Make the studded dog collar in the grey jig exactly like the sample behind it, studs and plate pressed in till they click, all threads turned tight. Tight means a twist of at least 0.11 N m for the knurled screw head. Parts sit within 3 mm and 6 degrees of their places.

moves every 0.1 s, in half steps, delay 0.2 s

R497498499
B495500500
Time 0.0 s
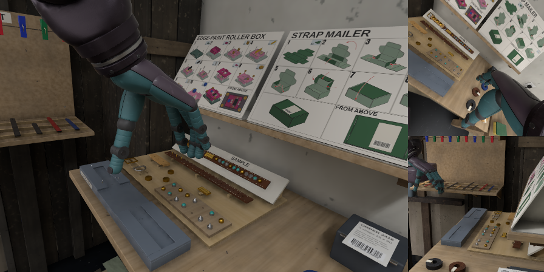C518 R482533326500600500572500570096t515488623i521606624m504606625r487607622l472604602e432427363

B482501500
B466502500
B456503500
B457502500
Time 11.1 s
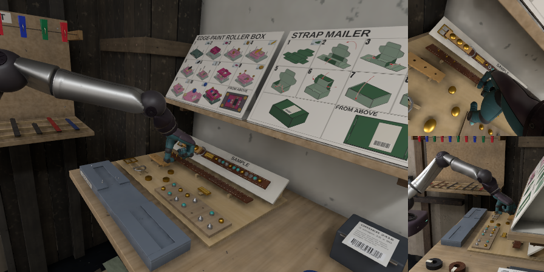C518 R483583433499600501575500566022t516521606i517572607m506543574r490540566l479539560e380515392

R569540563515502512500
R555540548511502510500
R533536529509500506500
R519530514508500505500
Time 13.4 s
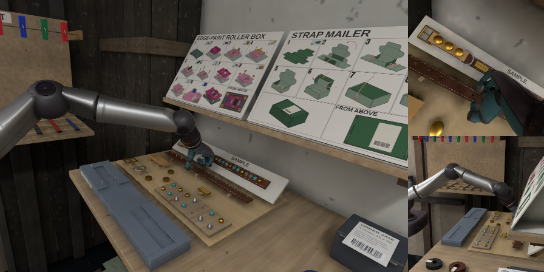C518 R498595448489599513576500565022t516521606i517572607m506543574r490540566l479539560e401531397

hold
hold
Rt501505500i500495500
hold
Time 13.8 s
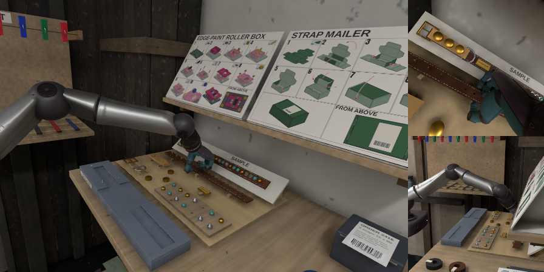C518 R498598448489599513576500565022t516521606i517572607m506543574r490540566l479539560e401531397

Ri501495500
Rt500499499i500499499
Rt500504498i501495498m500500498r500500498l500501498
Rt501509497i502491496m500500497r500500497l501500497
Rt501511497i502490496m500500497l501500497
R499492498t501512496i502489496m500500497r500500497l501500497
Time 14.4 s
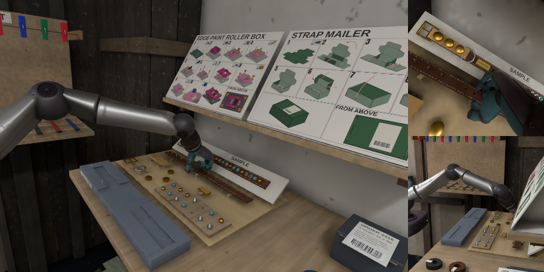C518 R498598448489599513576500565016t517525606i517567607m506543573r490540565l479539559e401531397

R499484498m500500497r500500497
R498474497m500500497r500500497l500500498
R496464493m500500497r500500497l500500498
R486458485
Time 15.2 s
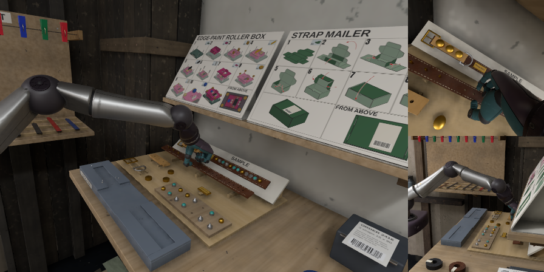C518 R495590445489599513576500565014t517525608i518566606m506543566r491540558l479540553e399528396

R405496409e421420451
R405498409e425424443
R405500409m500501499r500501499l500501499
R405500409
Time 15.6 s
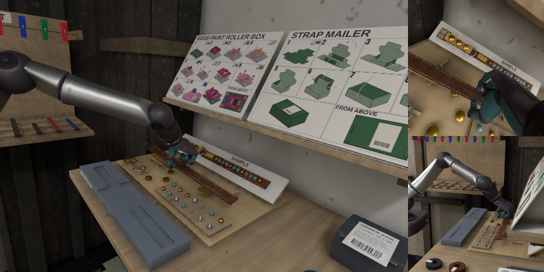C518 R481588432490599513576499565015t517525608i518566606m506544563r490541557l478541552e386515390

R405500409
R405498409
R405498409
R410498413
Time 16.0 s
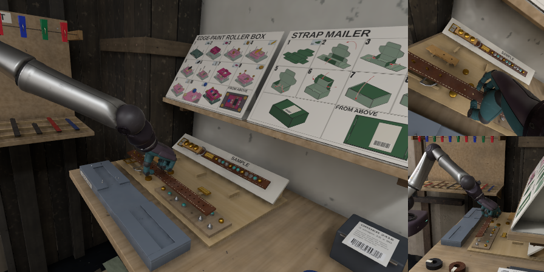C518 R465588417490599513576499565015t518525608i518566606m506545563r490542556l478542551e374503379

R417500420498500501500
R433504434
R450508449
R468512466
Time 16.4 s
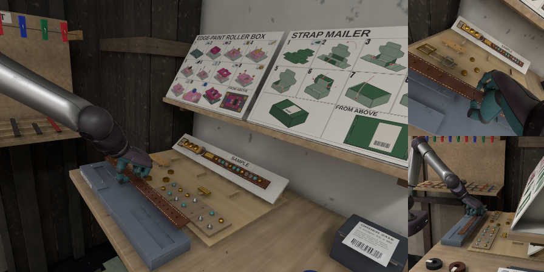C518 R451588404490599513576499565015t518525608i518566606m506545563r490542556l478542551e364494362

R481516479
R491512489
Rt501513493i501491498r500501500
hold
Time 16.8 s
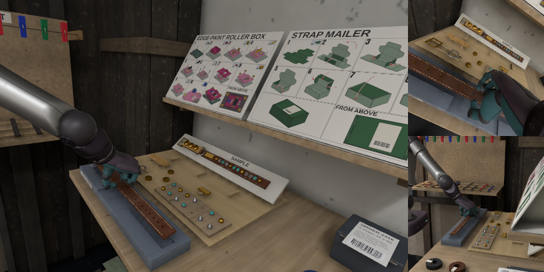C518 R445591398489599513576500565015t518525608i518566606m506545563r490542556l478542551e361491351

hold
R501504497
R502510499
R502514499
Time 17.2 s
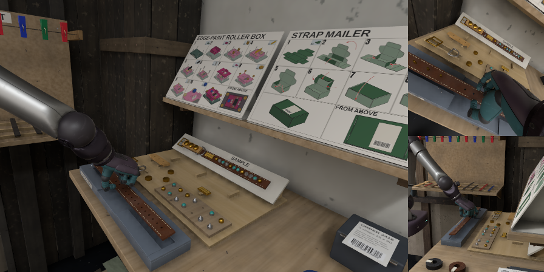C518 R445591398489599512576500565015t518526607i518566608m506545563r490543556l478542551e362491351

R502516499501500502500
R502514499
R501514497
R501510497
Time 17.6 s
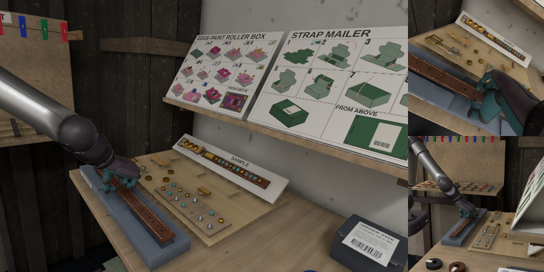C518 R445594398489599513576500565015t518526607i518566608m506545563r490543556l478542551e362492353

R498506497
R496502493
R493502493
hold
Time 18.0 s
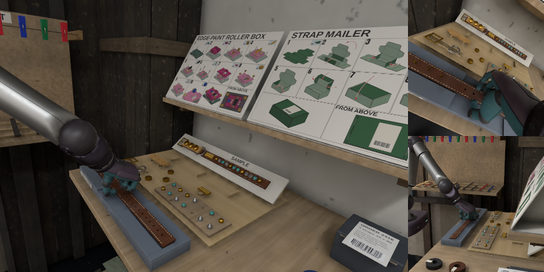C518 R445595398488599513576501565015t518526607i518567608m506545563r490543556l478542551e364492355

hold
R498500497
R501500497
hold
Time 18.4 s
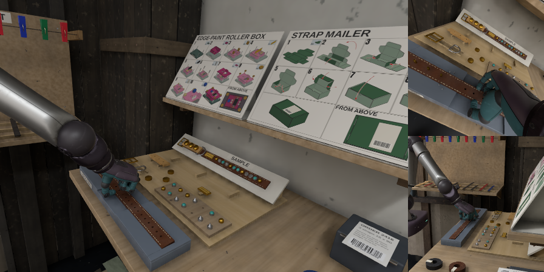C518 R444596398489599513576500565015t518526607i517567608m506545563r490543556l478542551e363492354

hold
hold
Rt500506497i501494498
Rt500501500i500499500
Rt500498500i500502500
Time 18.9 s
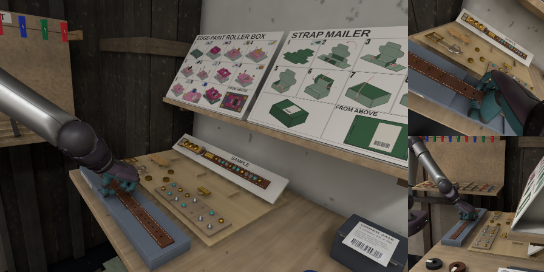C518 R444596397488599513576501565015t518526607i517567608m506545563r490543556l478542551e364492355

Rt500495501i500504500
Rt500495501i500504500
Rt499497500i499503500m500499502r500499501l500499501
Rt499499499m500499505r500500503
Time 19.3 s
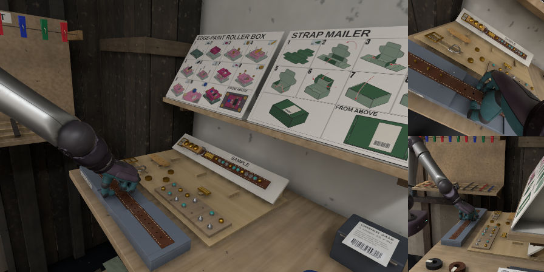C518 R445596397488599513576501565020t518523607i517571608m506545563r490543556l478542551e364492355

Rm500500506r500499504l501498505
Ri500500499m500500506r500497505l500499503
R499498498m500500506r500497504l501499505
R500492500m500499505r500498503l500499504
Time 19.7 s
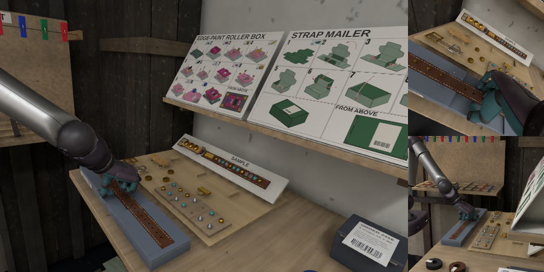C518 R445596397488599513576500565023t517521607i517573608m506545568r490542560l478540554e364492355

R499482503r500500502l501499504
R497472514r500500502l500500502
R493468530
R488474555t499495500i499505500r500501501e481502507
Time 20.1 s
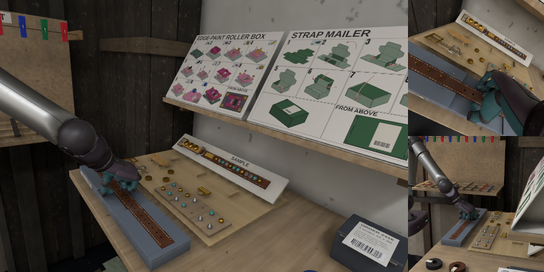C518 R445594398488599513576500565022t517521607i517573607m506544574r490539564l479539559e363492354

R483484585r500501501
R480494606
R478498617
R474500619
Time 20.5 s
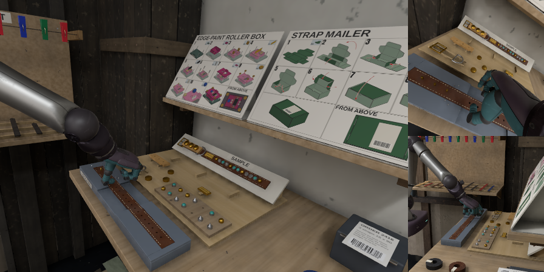C518 R443590408489599513576500565028t516517607i516577607m506543574r490540565l479539559e360492355

R474500619
R476500618
R477498620
R478498617
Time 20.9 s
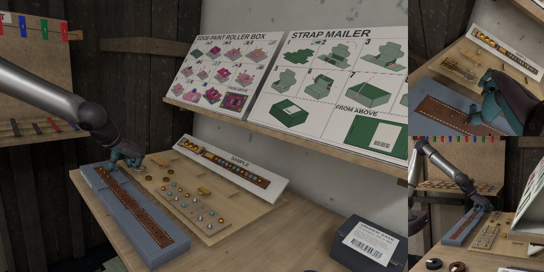C518 R439590428488599512576501565029t516516607i516577607m506543574r490540566l479539559e356497368

R476498618501500497500e477550567
R478504607
R483512585
R489520557
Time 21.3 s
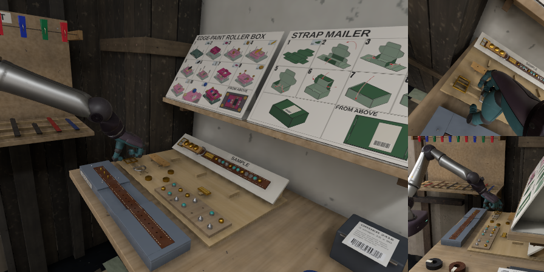C518 R435590448489599512576500565029t516516607i516577607m506543574r490540566l479539559e351506381

R493524530
R497520514
R499512503
hold
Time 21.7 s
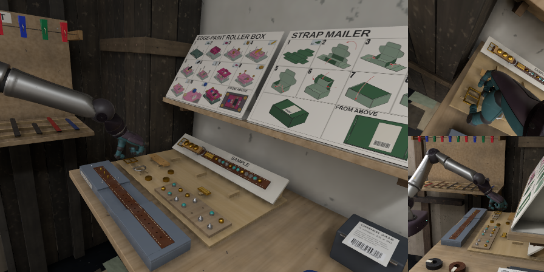C518 R434594458490599512576500565029t516516607i516577607m506543574r490540566l479539559e349512388

hold
hold
R501508497
R500514496
R500518496
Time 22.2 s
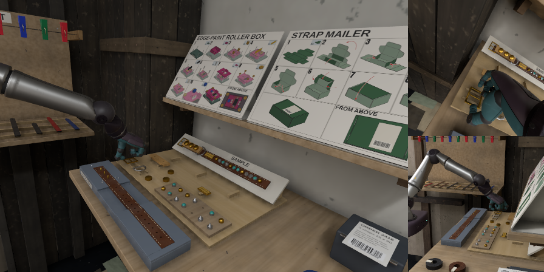C518 R433595459490599512576500565029t516516607i516577607m506543574r490540566l479539559e350512389

R501514497
R501508497
hold
hold
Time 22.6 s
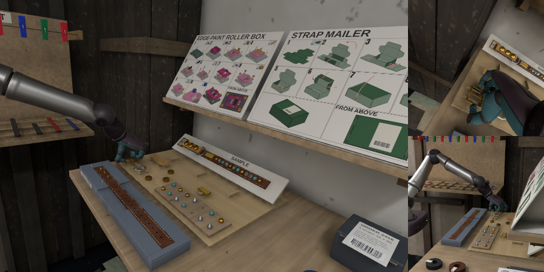C518 R433598458490599512576500565029t516516607i516577607m506543574r490540566l479539559e350513390

Rt501505499i501495500
hold
Rt501505500i501495500
Rt500502500i500498499
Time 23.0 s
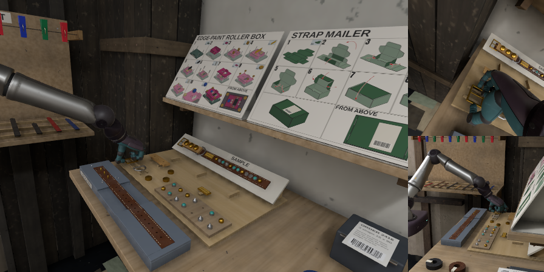C518 R434598458490599512576500565026t516518606i516575608m506543574r490540566l479539559e351513390

R499500498t500506499i501494498m500500497r500500497l500500498
Rt500509498i501491497l501500497
R499498498t500508498i501492497m500500497r500500497
R501494497t500510498i501490497m500500497r500500497l501501498
R501486497m500500497l500500498
R500474496m500500497r500500497l500500498
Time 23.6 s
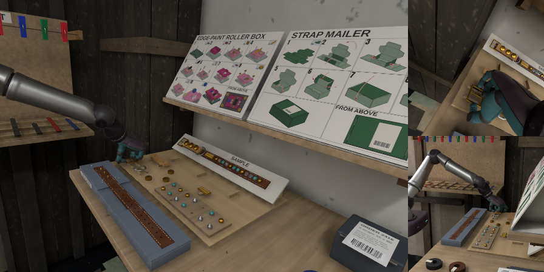C518 R433598459490599513576500565025t516519607i516575607m506544571r490540563l479539557e350513390

R496466493
R485460481501500502500t501510497m500500497r500501497l500501498
R470460465
R449470440m500500497l500501498e463458436
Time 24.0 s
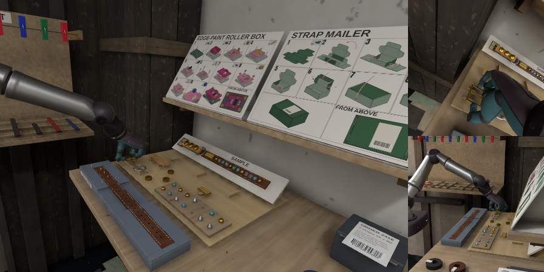C518 R433595458490599512576500565025t516519607i516574607m506544567r491540559l479540554e349512389

R430482421m500501498r499501498l500501498e455452415
R422494412e453452404
R425498413
R436502427m500501499r500502499e456478428
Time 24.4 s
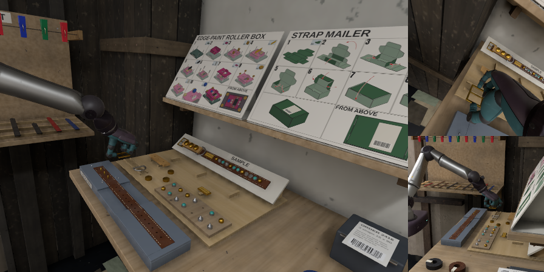C518 R426590451489599513576500565025t517519607i516574607m507544564r490541557l478541552e344506379

R451506443e457494452
R468512461e468502476
R479514475e482502488
Re494500494
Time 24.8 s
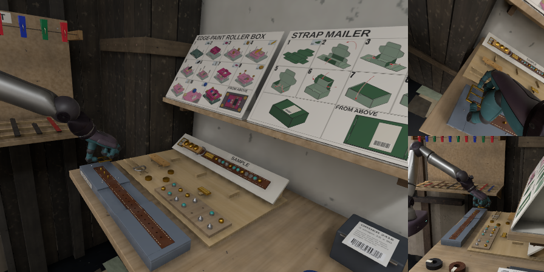C518 R415590438489599513576500565026t517519607i516574607m506545563r490543556l478542551e336501366

R496506493
hold
hold
R501498497
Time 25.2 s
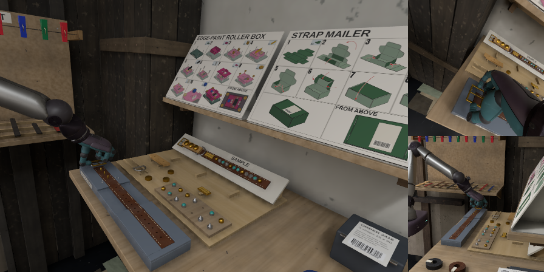C518 R412592435489599513576500565026t517519607i516574607m506545563r490543555l478542551e334501364

hold
R501500497
R501504497
R501506497500498500500
R501508497502498499500
R501508497
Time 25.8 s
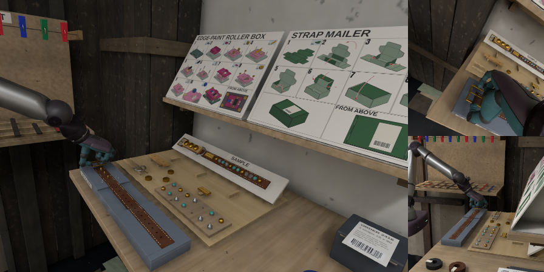C518 R412593435489599513576500565026t517519607i516574607m506545563r490543555l478542551e335501364

R501508497
R501508497
R499508498
hold
